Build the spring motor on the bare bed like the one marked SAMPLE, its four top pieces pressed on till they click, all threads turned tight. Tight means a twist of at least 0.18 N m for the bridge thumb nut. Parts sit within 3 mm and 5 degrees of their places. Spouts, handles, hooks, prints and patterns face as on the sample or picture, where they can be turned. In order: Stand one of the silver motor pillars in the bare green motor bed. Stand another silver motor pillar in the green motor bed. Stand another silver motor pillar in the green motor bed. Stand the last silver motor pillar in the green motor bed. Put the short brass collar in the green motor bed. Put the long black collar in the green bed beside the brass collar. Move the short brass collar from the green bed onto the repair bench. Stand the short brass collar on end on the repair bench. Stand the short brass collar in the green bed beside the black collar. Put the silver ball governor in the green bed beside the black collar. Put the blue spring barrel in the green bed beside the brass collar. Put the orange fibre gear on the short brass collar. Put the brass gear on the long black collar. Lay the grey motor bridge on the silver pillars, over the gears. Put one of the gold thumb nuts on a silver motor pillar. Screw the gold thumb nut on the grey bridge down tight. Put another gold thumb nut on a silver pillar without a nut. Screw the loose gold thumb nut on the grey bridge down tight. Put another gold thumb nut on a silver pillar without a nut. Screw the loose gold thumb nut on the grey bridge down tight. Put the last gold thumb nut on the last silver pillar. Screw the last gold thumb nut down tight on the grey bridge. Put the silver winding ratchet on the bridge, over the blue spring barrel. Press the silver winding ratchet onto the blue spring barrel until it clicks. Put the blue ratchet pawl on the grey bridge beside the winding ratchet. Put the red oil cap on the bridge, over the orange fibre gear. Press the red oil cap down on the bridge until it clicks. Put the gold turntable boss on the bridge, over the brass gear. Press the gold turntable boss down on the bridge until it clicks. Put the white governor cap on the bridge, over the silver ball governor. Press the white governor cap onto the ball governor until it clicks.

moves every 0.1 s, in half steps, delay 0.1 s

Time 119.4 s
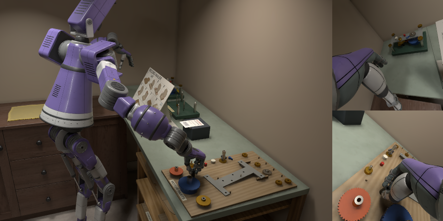C523 R536667489504600502586496551007t516536624i524559625m506557625r490540559e453589497 L436617720500600500436500423096t515512623i521394624m504394625r487393622e354605704

R510438574500480500500
R518450609500472500500
R518468625501468502500r500501499
R519476631501466502500
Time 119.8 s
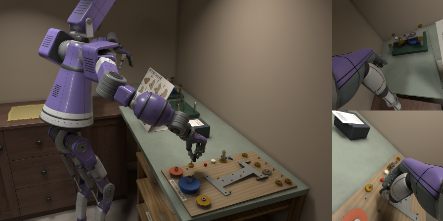C523 R538655502503600502580496560007t515536624i524559625m506557625r490541557e453578495 L436617720500600500436500423096t515512623i521394624m504394625r487393622e354605704

R520478636500464500500
R519478634500466500500r500501499
R520476636502464499500
R520476633503466501500
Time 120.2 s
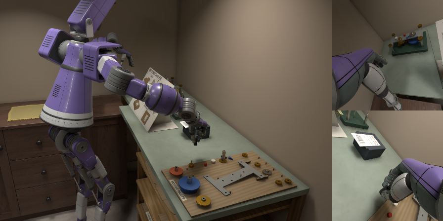C523 R542650530502600502563497578007t515536624i524559625m506557625r490542556e461574498 L436617720500600500436500423096t515512623i521394624m504394625r487393622e354605704

R520478633501466502500
R519478634500466500500
R519476634502466499500
R520476633502466499500
